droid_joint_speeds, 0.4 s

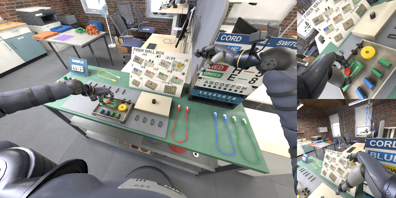R joints 56 44 -31 108 -107 58 -131, 586 -114 333, 12 75 -65, 95 11 30, 96, tips 15 -12 123, 21 106 124, 4 106 125, -13 107 122, -28 104 102. L joints 81 84 -100 112 77 -37 9, 477 366 56, -1 0 -100, -91 41 1, 32, tips 15 -23 124, 24 -70 126, 7 -70 125, -10 -40 66, -21 -39 60. Torso joints 707. Base. Camera 126 17 565, 64 14 -76, 21 -98 0

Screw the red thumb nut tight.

[0.01, 0.00, 0.00, -0.01, 0.00, 0.00, 0.00, 0.00, 0.000, 0.000, 0.000, 0.000, 0.000, 0.000, 0.000, 0.000, 0.000, 0.000, 0.000, 0.000, 0.000, 0.000, 0.000, -0.04, -0.14, 0.01, 0.34, -1.28, -0.78, 2.28, 0.66, 0.000, 0.000, 0.000, 0.000, 0.000, 0.000, 0.000, 0.000, 0.000, 0.000, 0.000, 0.000, 0.000, 0.000, 0.000, -0.003, 0.000, 0.000, 0.000]
